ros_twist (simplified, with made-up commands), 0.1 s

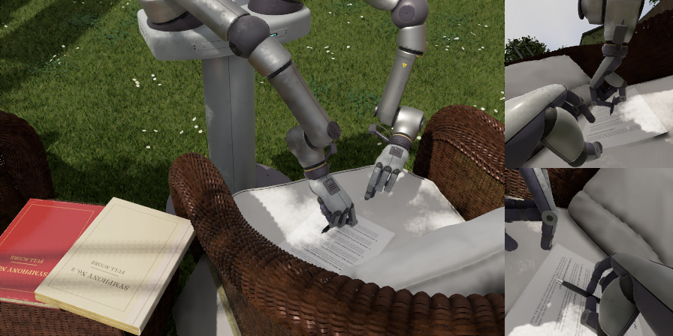R 563 89 417, 0 1 -100, 96 27 0, 0, tips 17 40 113, 24 60 114, 5 32 82, -11 28 72. L 531 218 452, 24 -47 -85, -65 57 -50, 14, tips 16 -26 137, 25 -76 138, 5 -36 99, -11 -30 88. Camera 1296 -434 1307, -73 29 -62, 37 93 -1

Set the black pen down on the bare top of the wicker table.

right_twist: {linear: {x: -0.006, y: 0.007, z: 0.012}, angular: {x: 0.00, y: 0.00, z: 0.00}}
right_gripper: {position: 0.000}
right_thumb: {thumb_x: 0.000, thumb_y: 0.000, thumb_z: 0.000}
right_index: {index_x: 0.000, index_y: 0.000, index_z: 0.000}
right_middle: {middle_x: 0.000, middle_y: 0.000, middle_z: 0.000}
right_ring: {ring_x: 0.000, ring_y: 0.000, ring_z: 0.000}
left_twist: {linear: {x: 0.000, y: 0.000, z: 0.000}, angular: {x: 0.00, y: 0.00, z: 0.00}}
left_gripper: {position: 0.014}
left_thumb: {thumb_x: 0.000, thumb_y: 0.000, thumb_z: 0.000}
left_index: {index_x: 0.000, index_y: 0.000, index_z: 0.000}
left_middle: {middle_x: 0.000, middle_y: 0.000, middle_z: 0.000}
left_ring: {ring_x: 0.000, ring_y: 0.000, ring_z: 0.000}
